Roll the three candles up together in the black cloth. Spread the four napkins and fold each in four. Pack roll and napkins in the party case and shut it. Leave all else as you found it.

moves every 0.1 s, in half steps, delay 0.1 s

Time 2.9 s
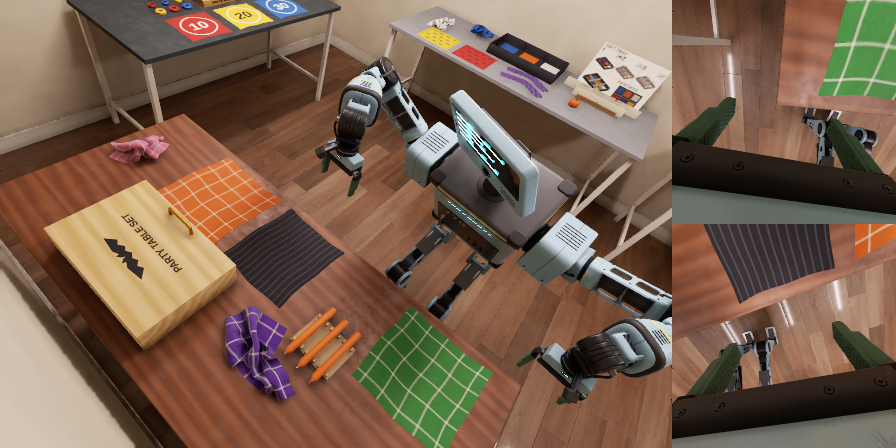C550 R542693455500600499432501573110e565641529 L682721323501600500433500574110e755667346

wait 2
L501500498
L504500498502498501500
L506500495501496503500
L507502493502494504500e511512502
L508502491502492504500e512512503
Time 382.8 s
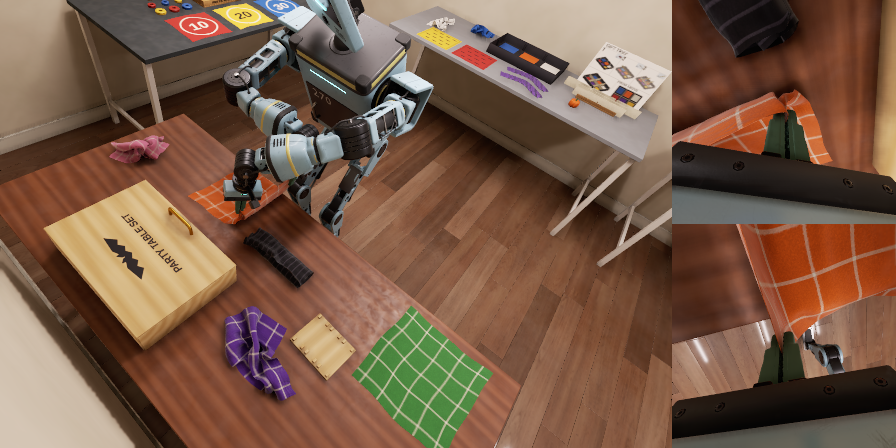C550 R506735492487599500425490565002e452678539 L467735450489599503405490472001e545652458

R483478518492498490500 L482480512491506489500
R482480519491498489500 L481480514491506489500
R479482520489500488500 L483482515490506486500
R479484520488500485500 L482484516488504485500
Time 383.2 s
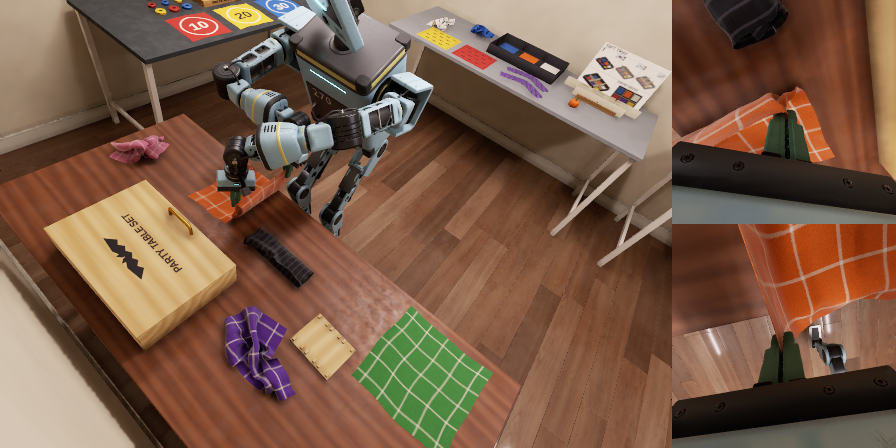C550 R502730496495600493424501564002e443678545 L463731453497600496403496477001e538650464

R481484521488498485500e454500546 L480486515488504485500
R479484520490498486500e457498546 L480486515487504487500e461512539
R479484520489498488500 L483486515487504487500
R483488518489498488500 L485488512489504488500
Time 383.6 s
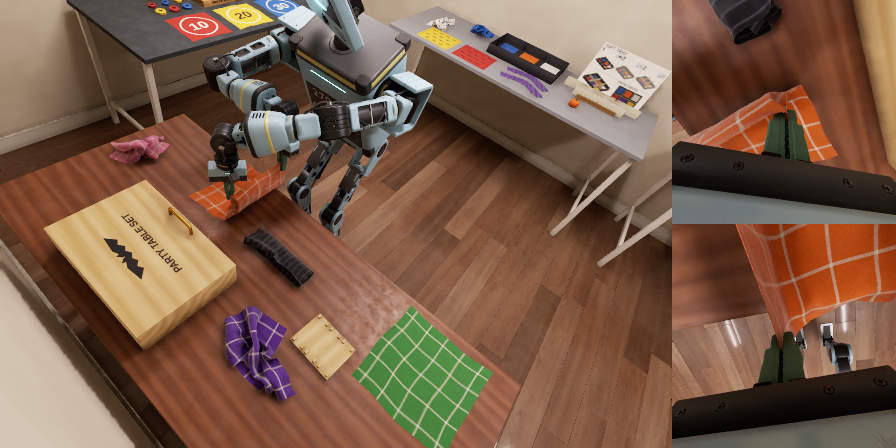C550 R497727500506599484424515563002e434678555 L459727457508599487402505479001e529651472

R485488514492498490500 L486488510491504489500
R490492510496500492500 L488492507494504491500
R496496507496500495500 L493494503496502495500e491516513
R498500503
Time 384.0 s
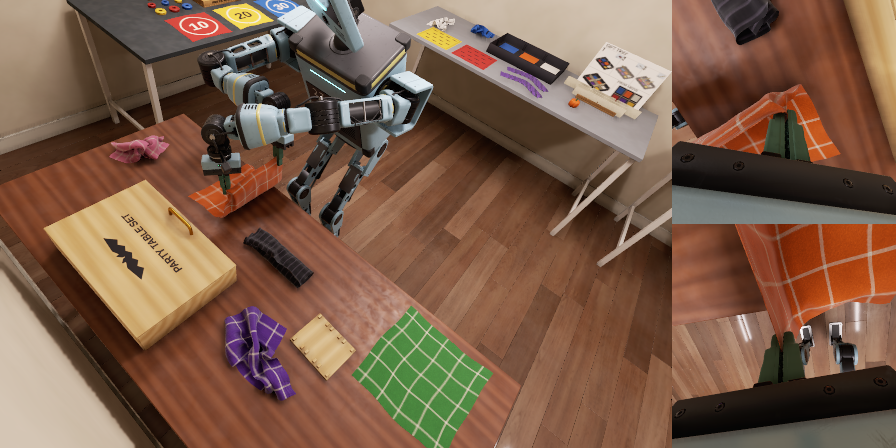C550 R494725503512597478425523562002e428679563 L456725459515597481402511481001e523653480

L499500497
hold
hold
hold
hold
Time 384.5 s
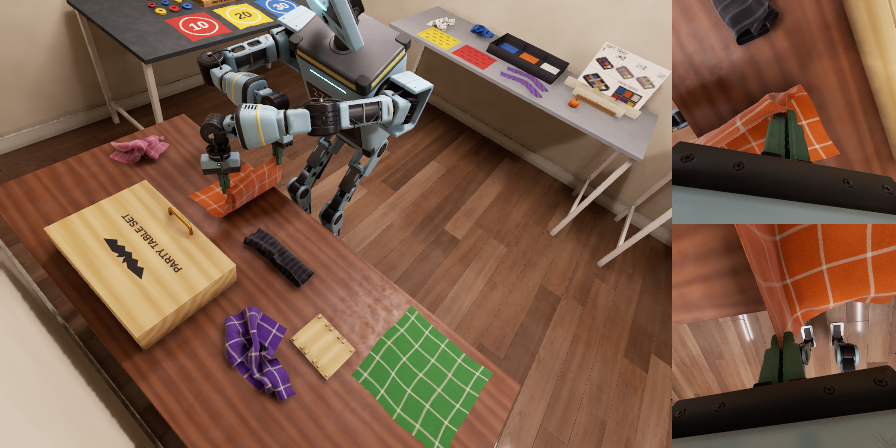C550 R493725503513597478425524561002e427679565 L456725459515597481403512481001e522655480

R503500499
R504500498 L502500497 B500499500
R507500497 L504500493 B500497500
R508502496 L506502492 B500496500
R509502494 L507502493 B500495500
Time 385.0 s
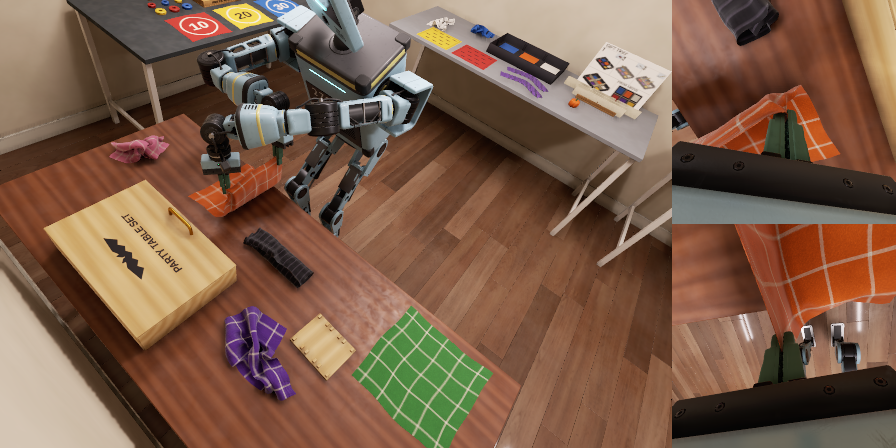C550 R493724503513597478425524561002e427679564 L456725459515597481403512481001e522655480

R510502492 L510500490 B500494500
R511500491 L512500486 B500492500
R514502490 L513500487 B500491500
R516502487 L515500486 B500490500
